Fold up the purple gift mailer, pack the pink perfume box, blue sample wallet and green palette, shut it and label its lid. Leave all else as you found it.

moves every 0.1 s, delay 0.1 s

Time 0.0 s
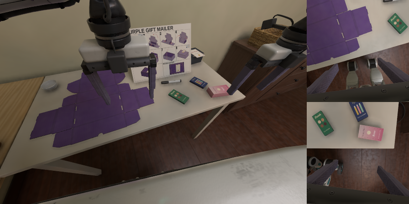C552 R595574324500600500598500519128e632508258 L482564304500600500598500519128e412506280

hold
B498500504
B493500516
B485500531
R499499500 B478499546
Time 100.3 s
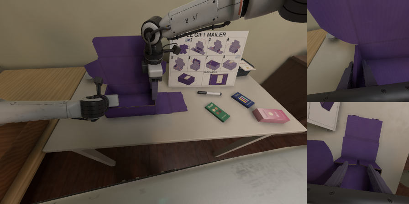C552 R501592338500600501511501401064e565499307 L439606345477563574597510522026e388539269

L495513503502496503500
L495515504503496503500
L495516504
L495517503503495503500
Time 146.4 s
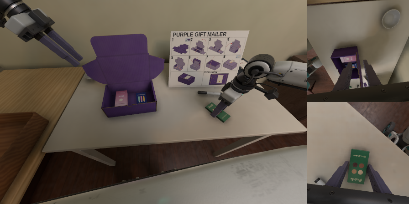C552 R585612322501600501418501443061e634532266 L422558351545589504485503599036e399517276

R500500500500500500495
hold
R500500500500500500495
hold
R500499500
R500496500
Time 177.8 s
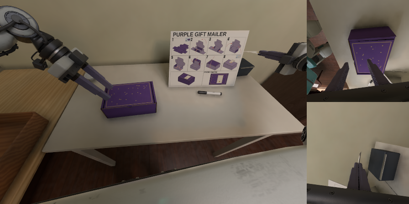C552 R654569396485526595504597474000e621568272 L457576322554584496486514598060e381525260

hold
hold
R500501500
R499501500
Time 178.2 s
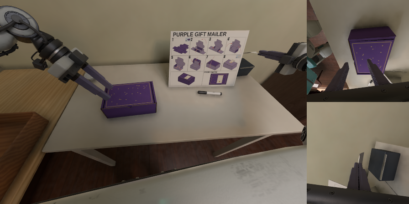C552 R654569396485526595504597475000e621568272 L457576322554584496486514598060e381525260

hold
hold
hold
B493500500
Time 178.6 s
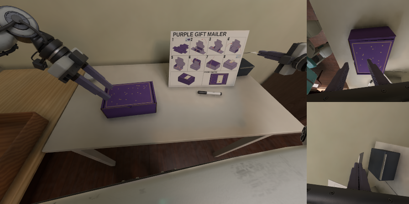C552 R654569396485526595504597475000e621568272 L457576322554584496486514598060e381525260

B481500500
B473500500
L500499498500500500500 B476500500
B488500500
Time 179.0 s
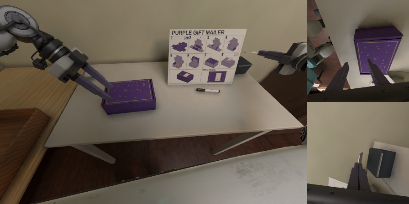C552 R654569396485526595504597475000e621568272 L457575322554584496486514598060e381525261

hold
L500501502
hold
hold
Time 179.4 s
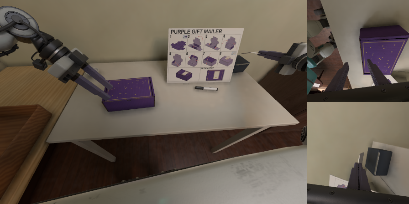C552 R654569396484526595504597475000e621568272 L457576322554584496486514598060e381525260

hold
hold
Re497502503
Re492505507
Re489507511
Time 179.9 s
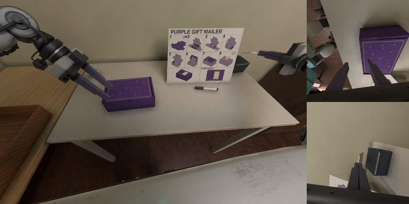C552 R654569396484526595504597475000e621569273 L457576322554584496486514598060e381525261

Re488507512
R498499491498498499500e493506505 L501500505500500502460
R493497468495492498500e505505487 L503499516501500506460
R488496449492487498500e515503473 L505500525502501509460
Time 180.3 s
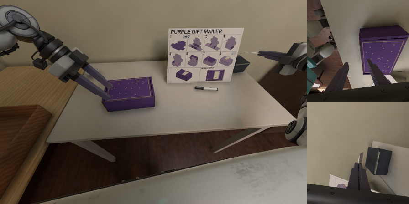C552 R653569394483527595505596474000e617571276 L457576323553584496486514598060e382525261

R484495444490486497500e518499471 L505500528503501510500
R478494449488487496500e514498475 L504500529503501511460
R469494456487488495500e510497481 L504499529502501511467
R461495464486490494500e508497485 L505499529503500510500
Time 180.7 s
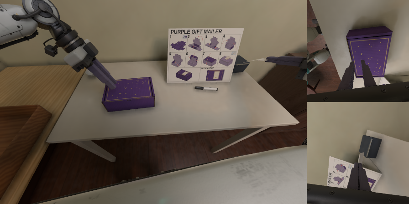C552 R647567372469541586516591462000e622573265 L459575335540591498486509599020e393520272

R453495472485492493500e507495490 L505500529503500511500
R446495477484493492500e508490495 L504499529503501511500
R444496480483493492500e509484500 L505499529503501510500
R443496481484494492500 L504500524502500509500
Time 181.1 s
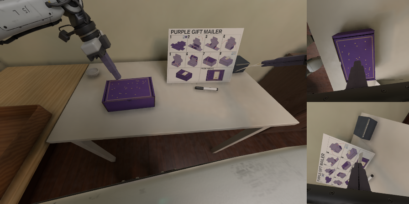C552 R627565359465562571530579446000e625571259 L461575347525597500486503599000e408516281

R443495482485495493500 L502499513502500505500
R443496483487495494500
R442496484490496496500
R442498487493498497500e505477510
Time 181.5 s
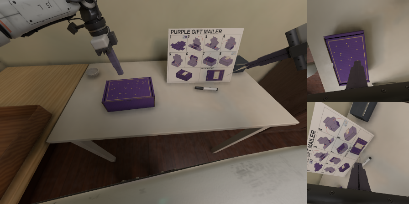C552 R603563351470579553543561433000e630561261 L462575354517598502486500599000e417515285

R442499490495500499500e501481514
R441500492498501500500e497487517
R440501494501502501500e490498523
R440501495502503503500e482510530
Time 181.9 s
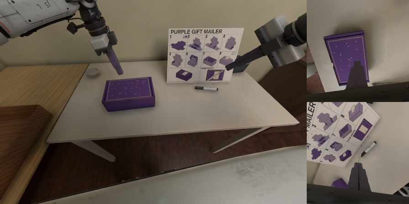C552 R578562346474584547545554428000e631552267 L462575354517598503486500599000e417515285

R440501496502503503500
R440502497503503503500e475504535
R440501497504504503500e472499535
R441501496503504502500e470496536
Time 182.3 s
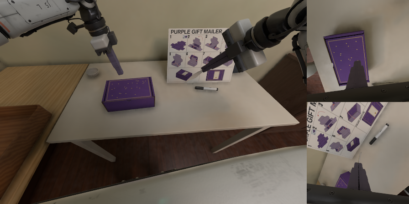C552 R555562345474582550540557428000e621555282 L462575354517598503486500599000e417515285

R442502496503503502500e467490535
R442502497503503502500e464489534
R442501497503504503500e458487533
R442501496504504503500e458482529
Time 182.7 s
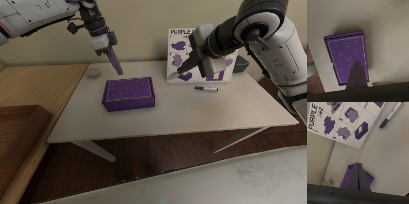C552 R526563343476579557533562429000e605552298 L462575354517598503486500599000e417515285

R442502496504503502500e456478526
R444503497505504503500e455476522
R448505497508505504500e454480516
R453508497513506504500e454481512
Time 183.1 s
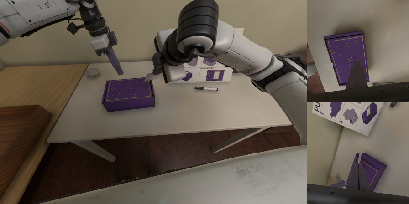C552 R501564342477574564527567431000e585542311 L462575354517598503486500599000e417515285

R459512496520508506500e453481509 L500500500e500501500
R464516496526510507500e445483506
R469517495530510508500e432488500
R476515495527509507500e435496494 L500500500
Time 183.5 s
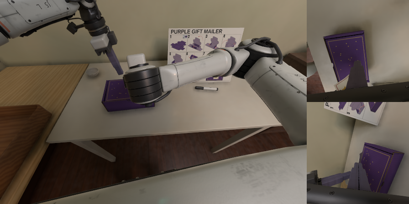C552 R482569340482550585513586451000e562534315 L462574354517598503486500599000e417515285

R488507497515504505500e463500494
R497502499e491499498
hold
hold
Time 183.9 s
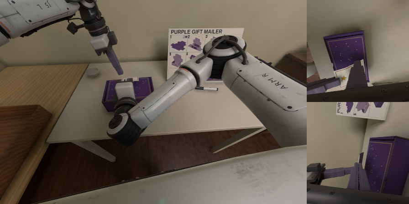C552 R476572339487525596503597475000e545533313 L462575354517598503486500599000e417515285

hold
R503511498e497499499 L522505502
R505521496500501500500e491498498 L542511503
R504523495e488500497 L539519503
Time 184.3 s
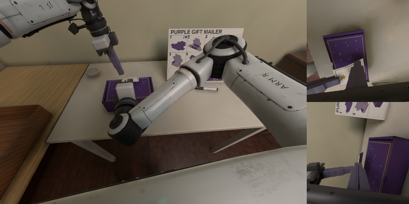C552 R476575338486526596504597474000e545532313 L465576354518598503486500599000e420516286

R501521495e488500497 L522524502
R500520494e486497496 L510526501500500500500
R501517495e487496496 L505525501
R501511497e493498498 L502519500
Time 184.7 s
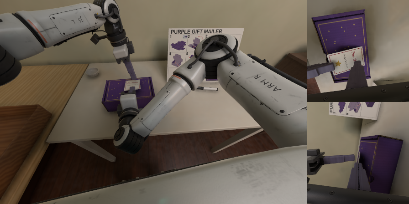C552 R477584336487526596503597475000e539532311 L477585355517599502486500599000e427520289

R500504499500500500511 L500512500
L499505501
L499505500
hold
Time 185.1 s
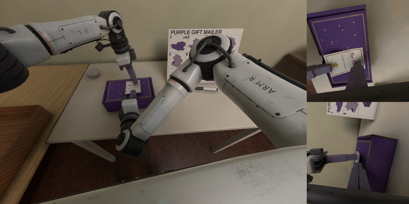C552 R477587335487525596503597475000e537532311 L478591355517598503486500599000e427523290

hold
hold
R500499499
R501498493e493493497
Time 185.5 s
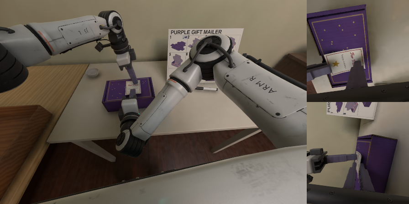C552 R477587335487525596503597475011e537532311 L478591355517598503486500599000e427523290

R502496486e489487496
R502494479e485486494
R505492477500500500529e482482491 L499504500
R518489483e493473494 L499499500
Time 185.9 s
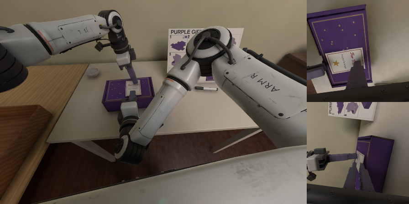C552 R478585329487526596503597475011e532527309 L478590355517598503486500599000e427523289

R531484494e505465496 L500494497
R536482505e516460498 L502492485
R536482512e521457496 L503494474
R535483515e521455491 L502501478
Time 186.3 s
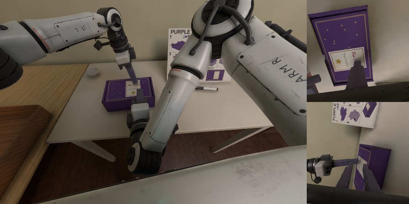C552 R489579325486525596503597475040e533513306 L478588352517599502486500599000e424521288

R536483516e523456488 L502505488
R536483516e531463490 L501509495
R533484515 L500511498
R520490509 L500507500
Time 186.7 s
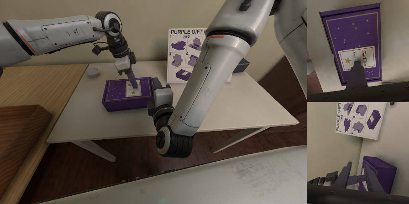C552 R505571332486525596503597475040e545494302 L479590346517599503486500599000e419520287

R507497503 L500505500
L500499500
L501494497
L503492485
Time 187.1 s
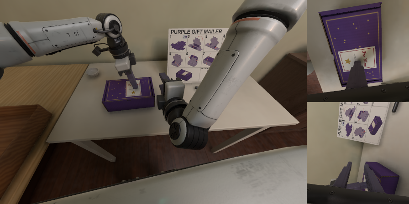C552 R510568335486526596503597475040e551491301 L479590346517599503486500599000e419520287

L503495473
L502501477
L502505488
L501509495
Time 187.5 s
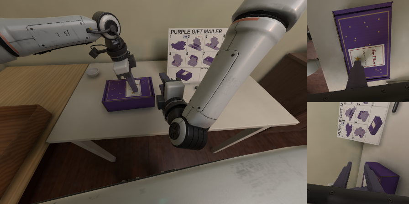C552 R510568335487525596503597475040e551491301 L480589337517599503486499599000e413518284

L500511498
L500507500
L500504501
L500496500
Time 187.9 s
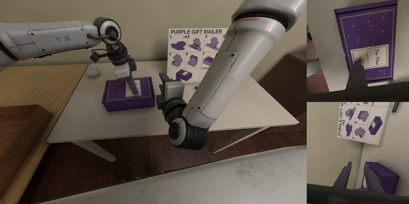C552 R510568335487525596503597475040e551491302 L480591336517598503486499599000e413519284

L498484500500500500540
L487468499
L475460496500500500540
L467463494499501500540e479482484
